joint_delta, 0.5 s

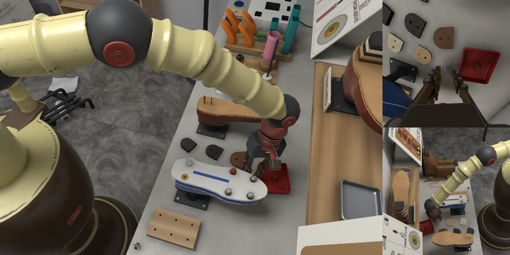R joints -30 48 25 59 -8 56 -84, 652 316 64, -6 -17 -98, 88 46 -14, 30. Torso joints 259. Camera 634 -109 854, -23 54 -81, 92 39 -1

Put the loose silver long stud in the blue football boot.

R507517512499496471502500
